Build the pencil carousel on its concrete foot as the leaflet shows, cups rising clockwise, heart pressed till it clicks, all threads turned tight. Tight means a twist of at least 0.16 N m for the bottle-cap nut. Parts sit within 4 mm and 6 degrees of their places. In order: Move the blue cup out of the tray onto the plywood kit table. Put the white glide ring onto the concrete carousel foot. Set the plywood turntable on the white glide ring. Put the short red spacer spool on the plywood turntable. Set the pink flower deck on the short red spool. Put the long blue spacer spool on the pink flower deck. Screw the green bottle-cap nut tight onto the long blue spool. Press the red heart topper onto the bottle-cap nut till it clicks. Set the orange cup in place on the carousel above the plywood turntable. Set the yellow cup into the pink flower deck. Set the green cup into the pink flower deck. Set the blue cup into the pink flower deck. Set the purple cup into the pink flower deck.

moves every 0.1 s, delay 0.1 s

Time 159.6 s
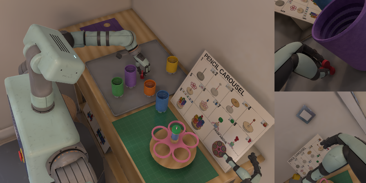C549 R574689353478507597591537518081t513490603i518589604m503590605e502713278 L510772515500600499412501548008t513474605i518451605m503458606e419724519

Li500505500
Lt500498500i500505500
Lt500493499i500502499m500503499
L499496500t501488497i500503498m500504498
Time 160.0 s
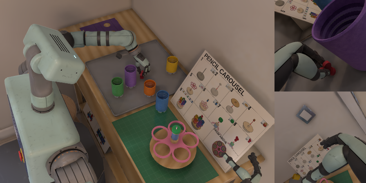C549 R574689353478507597591537518081t513490603i518589604m503590605e502713278 L510772515500600499412501548006t513475605i518455606m503458606e419724519

L499491500t501486496i499505497m500505498
L500484498500499500500i499504497m501505497
L502475493500497500500t501485496i499506497m501508497
L506467487500495500500
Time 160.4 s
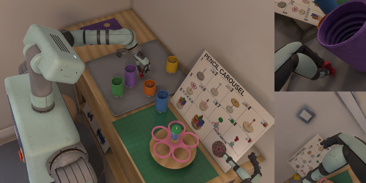C549 R574689353478507597591537518081t513490603i518589604m503590605e502713278 L510768515500600499412500547003t513473605i517456606m503458606e419722520

L510464477500492500500
L512465469500489500500
L513468463500488500500
L513473459500489500500
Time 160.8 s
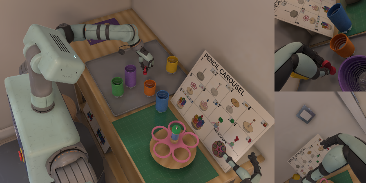C549 R574689353478507597591537518081t513490603i518589604m503590605e502713278 L515752503500600500406500534003t513473605i517455606m503459606e423713521

L511478456499490500500
L509482453499490500500
L506485452499492500500
L505487451499494500500
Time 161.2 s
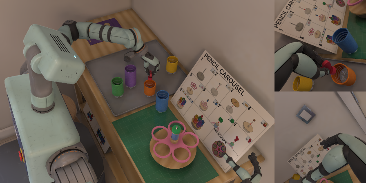C549 R574689353478507597591537518081t513490603i518589604m503590605e502713278 L520744483500600500402500519003t513473605i517455606m503459606e433709519

L504489450499495500500
L503490450499496499500e532500486
L503490450e533500484
L503490451500500500500e535496481
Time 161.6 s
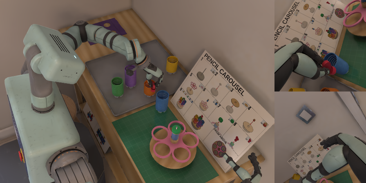C549 R574689352478507597591537518081t513490603i518589604m503590605e502713278 L522740464500600500401500513003t513473605i517455606m503459606e443708515

L504489451500502500500
L506487452499504500500
L508485453499507500500t499486496
L511482455500509500500
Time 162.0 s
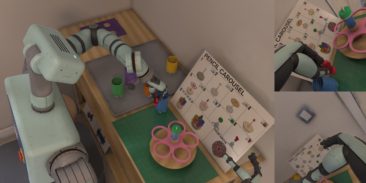C549 R574689352478507597591537518081t513490603i518589604m503590605e502713278 L525735439500600500401500517003t513473605i517455606m503459606e462704503

L514479457500511500500
L516476459499513499500
L518474461499514499500
L518475466499515499500e522494468
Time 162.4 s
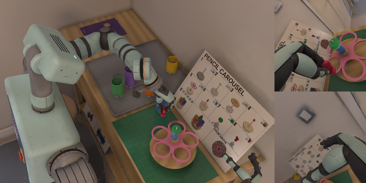C549 R574689352478507597591537518081t513490603i518589604m503590605e502712278 L532726420500600500406500534003t513473605i517455606m503459606e474698489

L517480472499514499500e517498471
L514486479500511499500e513499476
L508493487500507499500
L503499494499504499500
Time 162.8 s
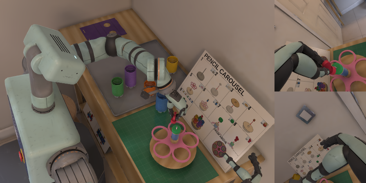C549 R574689352478507597591537518081t513490603i518589604m503590605e502713278 L539719408500600500414500551003t513473605i517455606m503459606e480697478

hold
L499499501
L499498501500500500500
hold
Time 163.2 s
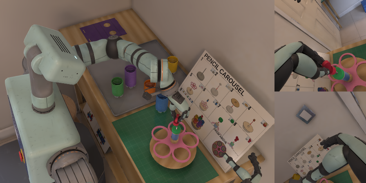C549 R574689353478507597591537518081t513490603i518589604m503590605e502713278 L540719407500600499415500553003t513473605i517455606m503459606e480697478

hold
hold
hold
L498498502
hold
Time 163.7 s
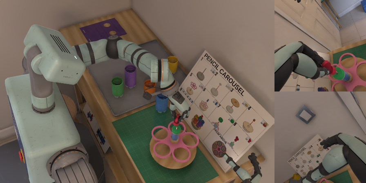C549 R574689352478507597591537518081t513490603i518589604m503590605e502713278 L540719407500600499415500553003t513473605i517455606m503459606e480697478

hold
Lt498486495i500507497m501508495
hold
L498499500
L499501500501500498500
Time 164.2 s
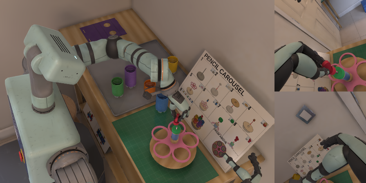C549 R574689352478507597591537518081t513490603i518589604m503590605e502713278 L540719407500600499415500553003t512473605i517456605m502459606e480697478

L501504500502500497500
L501507500502500498500
L500508500501500499500
L499506500500500499500
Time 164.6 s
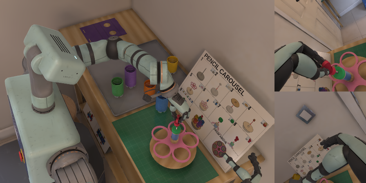C549 R574689352478507597591537518081t513490603i518589604m503590605e502713278 L541722407503600502415501553003t512473605i517456605m502459606e480699478

L498503500
L498502501
L499502501
L499501500
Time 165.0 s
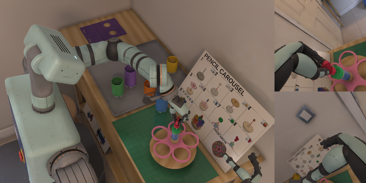C549 R574689352478507597591537518081t513490603i518589604m503590605e502713278 L541724407503600502415502553003t512473605i517456605m502459606e480701478

L498501500
hold
hold
L499499501
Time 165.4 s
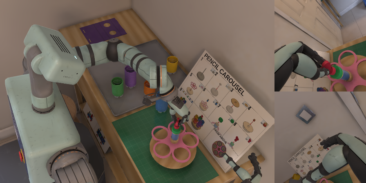C549 R574689352478507597591537518081t513490603i518589604m503590605e502713278 L541725407503600502415502553003t512473605i517456605m502459606e480701478

hold
Lt499483494i500508497m502509495
L498501500t501472488i499515493m503512493
L498504500t503462479i498523488m503516490
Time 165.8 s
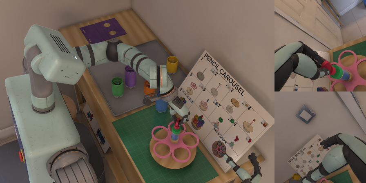C549 R574689352478507597591537518081t513490603i518589604m503590605e502713278 L541725407503600502415502553003t512473605i517456605m503459606e480701478

L498505500t503461478m502517489
L498506501t504462478i497521488
L498508501
L498509501t504463479i498522487
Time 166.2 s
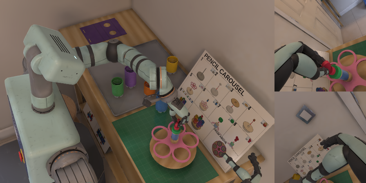C549 R574689352478507597591537518081t513490603i518589604m503590605e502713278 L541726407504600501415502553001t512471605i518457605m503459606e479702478

L499509501t506463479i498524486m502516491
hold
hold
L499505501t505465481i498522487m502515491
L499501501t504467484i498520489m502514492
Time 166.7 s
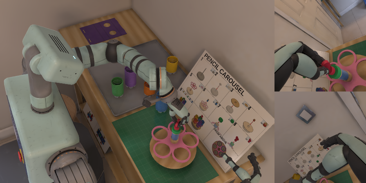C549 R574689352478507597591537518081t513490603i518589604m503590605e502713278 L541727407504600501415503553001t513471604i517457605m503458606e479703478

L498498501t504470485i498519490m502513492
L498496501t503471487i498517491m502512493
L498496501t503472487
Lt503473488i498516492
